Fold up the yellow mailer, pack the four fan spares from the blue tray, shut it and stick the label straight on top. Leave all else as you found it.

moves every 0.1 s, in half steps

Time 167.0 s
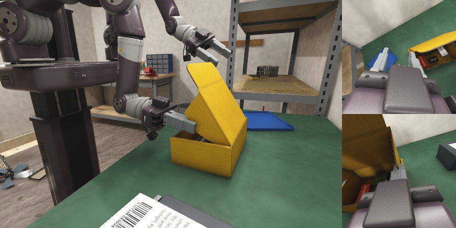C517 R514540350583515446445504416002e468463381 L543501406564555447424542451057e469414456

L513456478519528505500
L513460470518528504500
L509468471514526503500
L503478478510520502500
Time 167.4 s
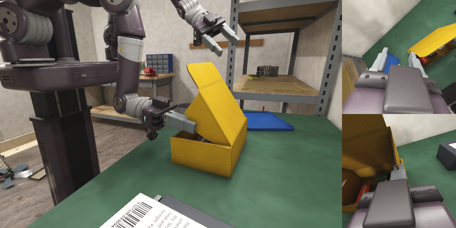C517 R514540350583515447445504416002e468463381 L546493401552564443415544472060e471408456

L501480480508518502500
L501480480506518501500
L494486472508524502500
L486492462512530503500
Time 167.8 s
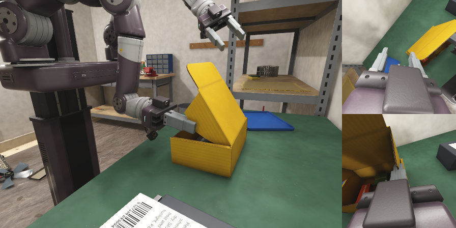C517 R514540350583515446445504416002e468463381 L547489396542568440411544487060e474407455

L478500456511534505500
L471508456509536504500
L469512458510536502500
L469510458508534502500
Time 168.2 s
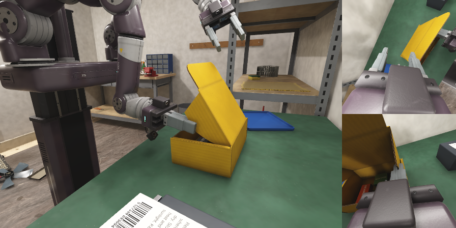C517 R514540350583515447445504416002e468463381 L542491387525574438410542514060e477409451

L469510458505534503500
L467510455505536503500
L469510456505534503500
L470508460503532503500
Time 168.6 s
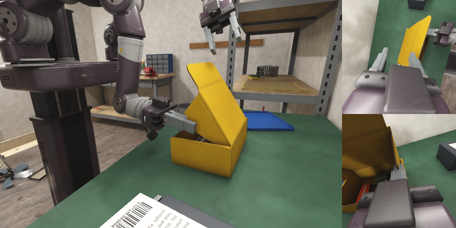C517 R514540350583515447445504416002e468463381 L535494377507578438416538538060e481413445

L481504477502520500500
hold
hold
hold
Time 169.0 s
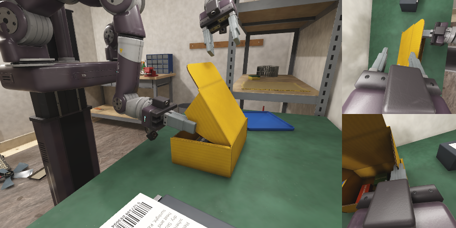C517 R514540350583515447446504416002e468463381 L533494374501579438420538546060e483415443

L492528500500504500500
L484558500500508502500
L471568508
L465560518500502500500
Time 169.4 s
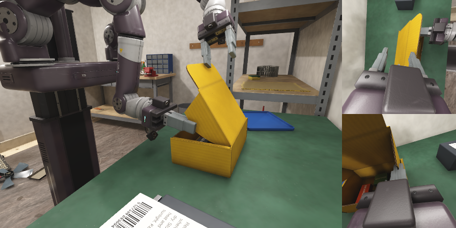C517 R514540350583515446445504416002e468463381 L531504374498578438421537549059e485418442

L467564519501502502500
L479568511505500505496
L493560504506500508500
L500548498505500505492
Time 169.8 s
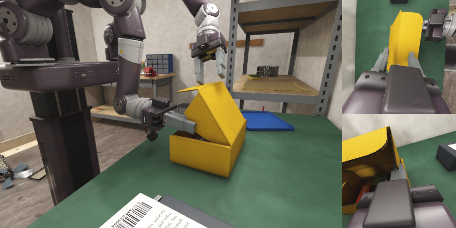C517 R514540350583514446445503416002e468464382 L527516377495580440420533550054e488422439

L505538497
L507532496499500498491
L510526492494500492500
L512522491491500486491
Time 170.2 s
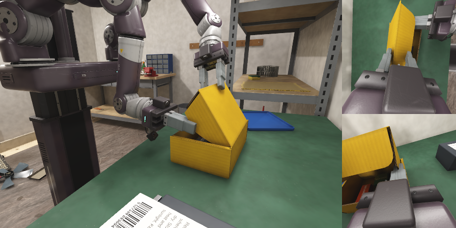C517 R514540350583515446445503417002e468463382 L528523376496579439421535550041e492427437

L514518491492498484500
L510518494493498486494
L507512496
L502510499499500498500
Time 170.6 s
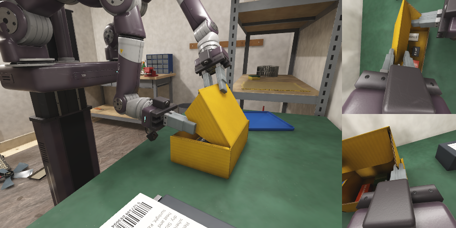C517 R514540350582515445445503417002e468463382 L531525374504575434424545547028e492429437

hold
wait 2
R500494502501498496520
hold
hold
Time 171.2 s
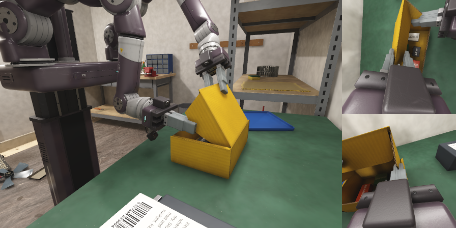C517 R514540350582515446445503417002e468463382 L531525374504575434425546547028e492429437

L498502501502500500500
hold
hold
R496500501 L498500500
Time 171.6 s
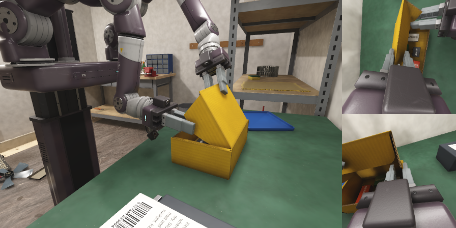C517 R514539350583514446445503416022e468463382 L531526374504575434425545548028e492429437

hold
R482496508
R451488523
R429478520 L488510505
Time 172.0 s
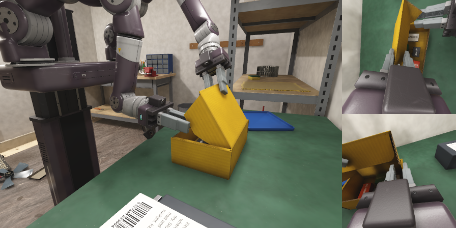C517 R510539352583514446445504416022e467462384 L531526374504575434425545548028e492429437

R426474499 L470528513
R429472469 L460542519503502505500
R433470445 L458548521509502512500
R444478440493500503500 L463546518512500517500
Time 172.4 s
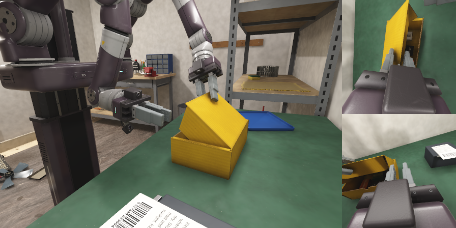C517 R495533348583515447446504416022e463459376 L525533378501577436424542549029e493431436

R464488450481498512500 L468540515514500520500
R480496462473496518500 L474528514512500519508
R485498470471496520500 L476520515512500519500
R485500470470496522500 L478516515512500519511
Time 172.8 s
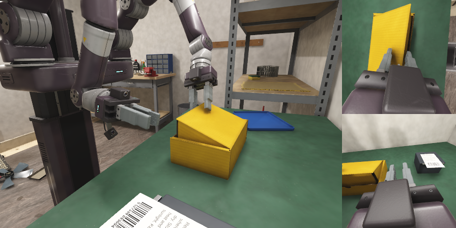C517 R490532338583515446448483416022e459458363 L520539380491582443419527552039e495434435

R485500470470496522500 L480516514511502515500
R485500468471496520500 L483522510508502510510
R485500468473496520500 L486530507503500507500
R485500468472496522500 L490534506
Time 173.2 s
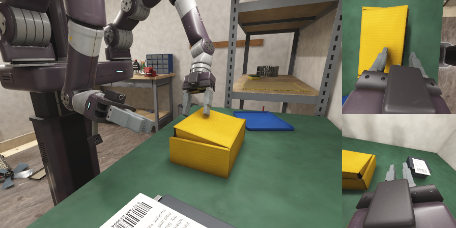C517 R487532331582516445455458421022e455458354 L517544382484583447417518553061e497437434

R485500470470496522500 L495530503
R485498470471496520500 L497520503
R485498470473496520500
R485498470472494522506 L498502501
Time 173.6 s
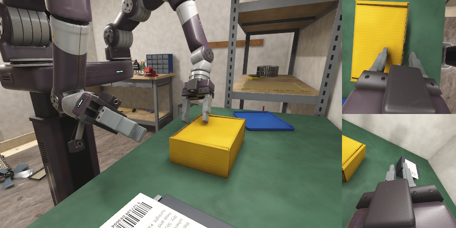C517 R484532324581517444466436431022e450457347 L516548383484583447417518553061e498441433

R485500470472494522500 L498500501502500500500
R487500470473494520500
R487500470473494520500
R485500470472494522500
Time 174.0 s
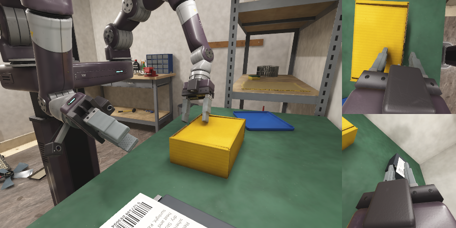C517 R481533317581518444480418446028e444456340 L516548383484583447417517553061e498441433

R485498470472494522500
R487498470473494520500
R487500470473494520500
R485500470472494522500
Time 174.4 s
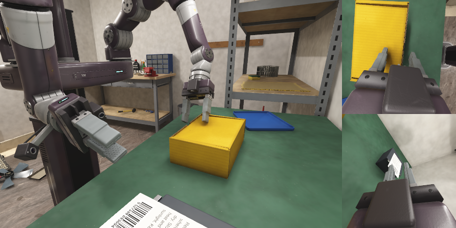C517 R478533310580519443497407464028e438455334 L516548383484583447417517553061e498441433

R485500470473494520500
R485498470473492520500
R486500472473492520500
R489498479480494516500
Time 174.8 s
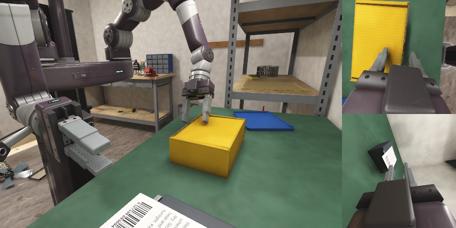C517 R476533304580520444511402481028e432454330 L516548383484583447417517553061e498440433

R494498490490498508500
hold
hold
R500498502500500500500
